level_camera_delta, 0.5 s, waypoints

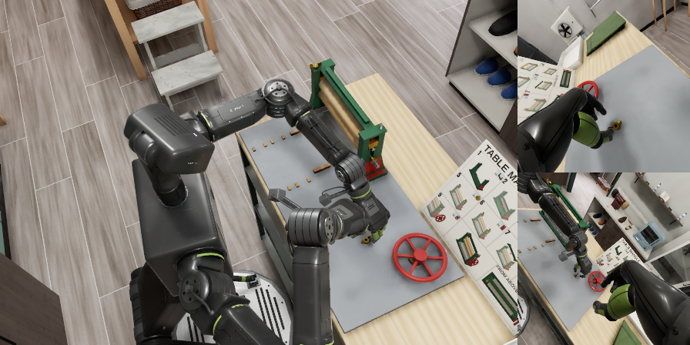R 74 917 457, 0 100 0, 70 0 71, 18, tips 15 24 124, 15 69 125, 7 44 74, -10 40 66, -22 39 59. L 180 1239 608, 1 100 0, -57 0 82, 17, tips 15 -24 124, 15 -69 125, 6 -43 74, -10 -40 66, -22 -39 60. Base. Camera 1310, -9 82 56, 99 11 0

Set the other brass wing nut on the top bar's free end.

R500500500t500500500i500500500m500500500r500500500l500500500 L500544504500500500499t500499500i499500500m500499500r500500500l501500499 B500500500
